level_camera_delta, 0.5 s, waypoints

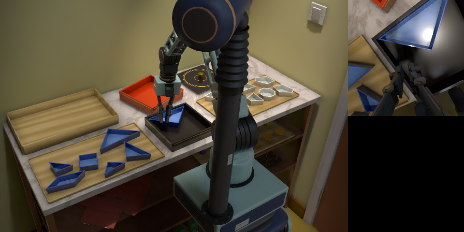R -33 920 1298, -8 100 -2, 96 8 26, 13. Base. Camera 1830, 0 58 82, 100 -1 0

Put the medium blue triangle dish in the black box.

R413508395499433501500 B500500500
